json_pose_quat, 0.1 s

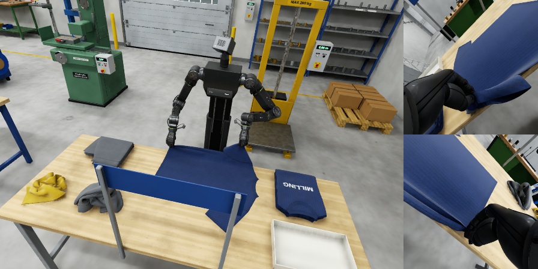R 425 -273 59, -20 0 -98, 98 1 -20, 1, tips 13 35 103, 14 50 105, 2 48 104, -11 43 102, -23 45 92. L 391 220 157, -8 0 -100, -100 0 8, 0, tips 10 -41 101, 17 -46 105, 3 -48 105, -10 -43 103, -23 -44 92. Base. Camera 1720 151 1155, -80 -13 -58, -21 98 7
{"right": {"position": [0.425, -0.273, 0.059], "rotation": [0.071, -0.700, -0.707, 0.072], "gripper": 0.001, "thumb": [0.013, 0.035, 0.103], "index": [0.014, 0.050, 0.105], "middle": [0.002, 0.048, 0.104], "ring": [-0.011, 0.043, 0.102], "little": [-0.023, 0.045, 0.092]}, "left": {"position": [0.391, 0.220, 0.157], "rotation": [0.029, 0.707, -0.706, -0.029], "gripper": 0.000, "thumb": [0.010, -0.041, 0.101], "index": [0.017, -0.046, 0.105], "middle": [0.003, -0.048, 0.105], "ring": [-0.010, -0.043, 0.103], "little": [-0.023, -0.044, 0.092]}, "base": [0.000, 0.000, 0.000]}

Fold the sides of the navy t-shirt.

{"right": {"position": [0.424, -0.273, 0.060], "rotation": [0.076, -0.699, -0.707, 0.075], "gripper": 0.000, "thumb": [0.017, 0.062, 0.088], "index": [0.016, 0.032, 0.097], "middle": [0.004, 0.041, 0.101], "ring": [-0.011, 0.044, 0.102]}, "left": {"position": [0.398, 0.221, 0.162], "rotation": [0.033, 0.710, -0.703, -0.031], "thumb": [0.017, -0.062, 0.088], "index": [0.017, -0.029, 0.097], "middle": [0.004, -0.039, 0.101], "ring": [-0.010, -0.042, 0.103]}}
